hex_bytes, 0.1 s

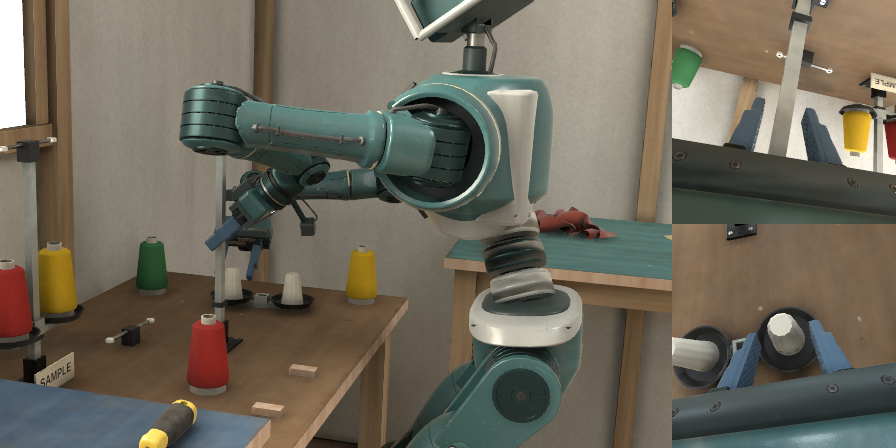R -187 487 1851, -13 71 -69, -98 0 18, 54. L -186 359 1579, -70 69 20, -27 1 -96, 42. Base. Camera 550, 1 20 98, 100 -4 0

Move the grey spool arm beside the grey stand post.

7EA8018638008008008168008008008008008009F1800800800
